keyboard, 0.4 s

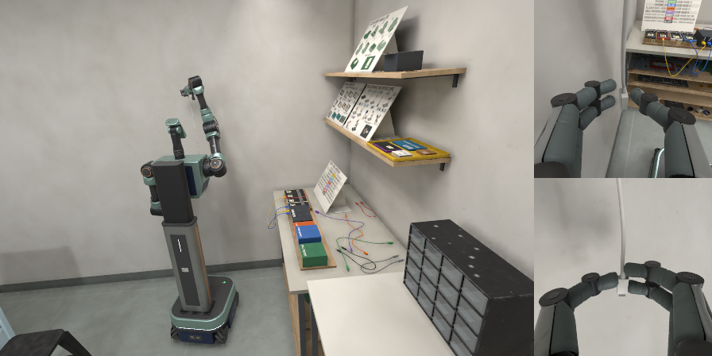R -589 102 2118, -49 34 80, -85 0 -52, 5, tips 0 -13 129, 12 9 131, -12 11 131. L -589 762 2112, 90 37 24, 23 5 -97, 17, tips 0 18 146, 12 -16 146, -12 -17 146. Base. Camera 1800, -3 35 93, 100 8 0

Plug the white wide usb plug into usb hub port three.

R> x5
